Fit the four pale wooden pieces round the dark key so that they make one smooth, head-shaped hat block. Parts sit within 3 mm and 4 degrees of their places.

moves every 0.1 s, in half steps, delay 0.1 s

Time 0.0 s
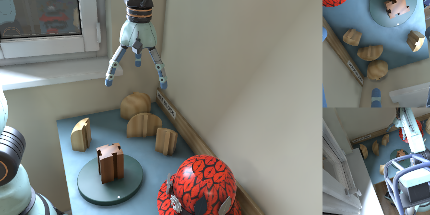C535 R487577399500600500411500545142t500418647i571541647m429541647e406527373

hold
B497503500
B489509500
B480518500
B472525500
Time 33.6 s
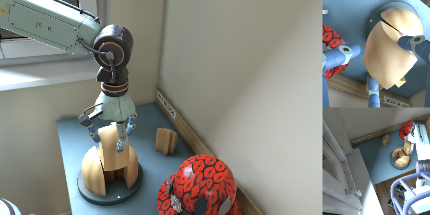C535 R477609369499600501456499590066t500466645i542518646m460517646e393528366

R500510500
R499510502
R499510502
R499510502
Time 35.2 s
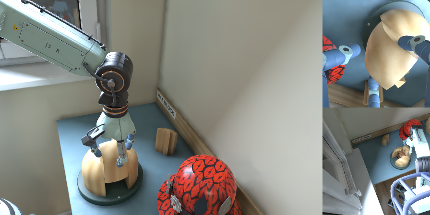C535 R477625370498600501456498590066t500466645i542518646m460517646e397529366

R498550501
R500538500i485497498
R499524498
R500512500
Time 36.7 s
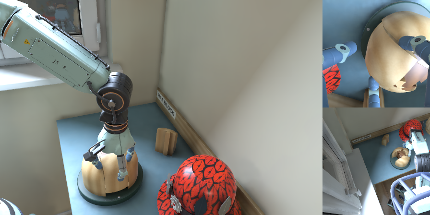C535 R477635369499600501456498590077t500455647i543521647m457520647e403530367

R501488498t500482499i514512499m485512499
R500480500i507506499m493507499
R503470503499502498500i502502499
R514472519498508499500m500501500
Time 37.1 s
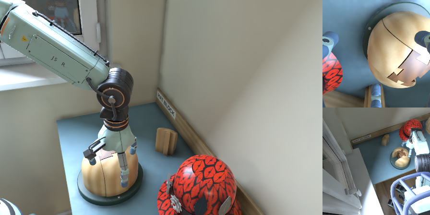C535 R478632369499600501456498590119t500433646i559534647m441534647e402530366

R527480538496516499500
R547492564491528498500
R562498587488538495500
R572502600486544496500
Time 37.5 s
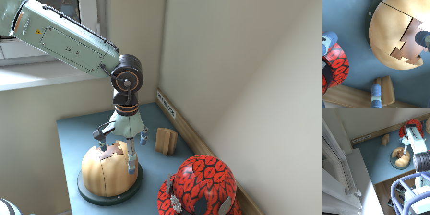C535 R485628379500600496471504596120t500432646i559534646m441534647e405531368

R577502605485546498500
R580502606485548498500
R578502607485548498500
R571502597487544499500
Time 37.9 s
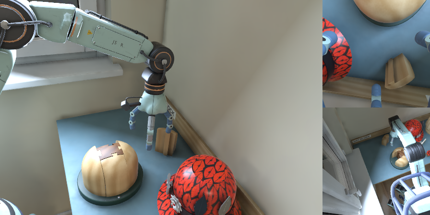C535 R502628401498599484506516599120t500432646i559534646m441534647e423540378

R563504584490538501500
R548510559492528502500
R529516536496516501500
R513512515500508500500
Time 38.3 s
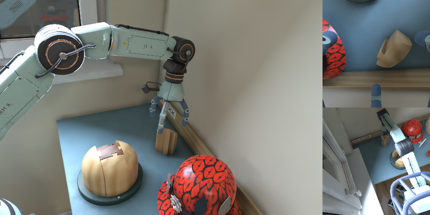C535 R513629417492597477529524593120t500432646i559534646m441534647e441559390

hold
hold
hold
hold
hold
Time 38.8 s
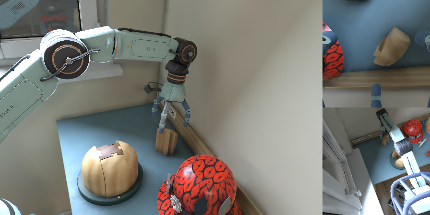C535 R514630418491597478531524592120t500432646i559534646m441534647e443562391

R502498499
hold
hold
hold
R498522501t500513500i489494500m509494499
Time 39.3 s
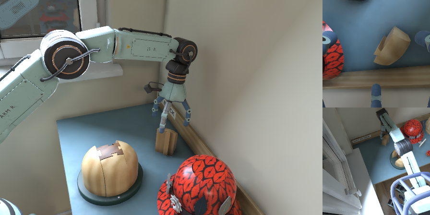C535 R514630418491597478531524592120t500432646i559534646m441534647e444562391

R498542501498500499500
R499554502i489494500m510494500
R501554502t500505500i489494500m511494500
R500540500i489494500m511494500
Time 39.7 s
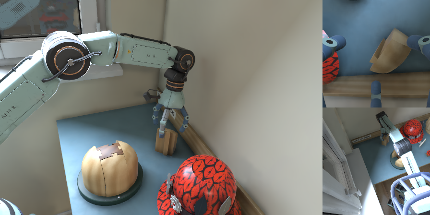C535 R514639419492597477531525592096t500444646i548528646m450528646e444563392

R500522500t500503500i489494500m511494500
R500510500t500506500i498499500m511494500
Rt500508500i501501500m500501500
Rt500511500
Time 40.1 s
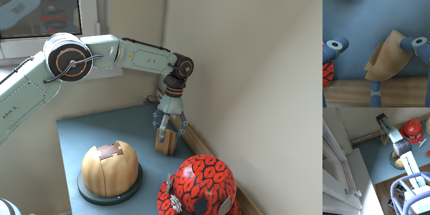C535 R514644419492597477531525592081t500449646i542523646m458522647e445565392

Rt500512500
Rt500508500m501501500
Rt500500499i494498500m507497500
Rt500501499i489494499m512494499
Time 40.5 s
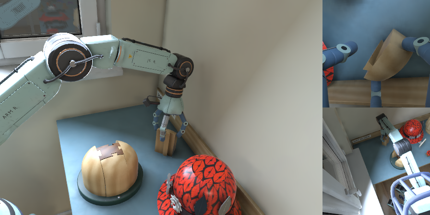C535 R514644419492597477531525592075t500461647i543524646m457524646e445565392

Rt500505498i484491497m517491497
hold
hold
Ri485496498
